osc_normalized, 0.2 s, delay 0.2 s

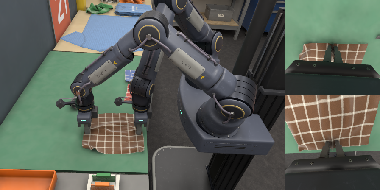R 354 105 754, 0 1 -100, 7 -100 -1, 17. L 562 121 754, 0 0 -100, 7 -100 0, 7. Base. Camera 388 756 1443, -4 -79 -61, -100 0 7

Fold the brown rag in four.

[0.000, 0.002, 0.000, -0.004, 0.001, 0.000, 0.89, 0.005, -0.002, -0.007, 0.000, 0.000, 0.000, 0.96, 0.000, 0.000, 0.000]
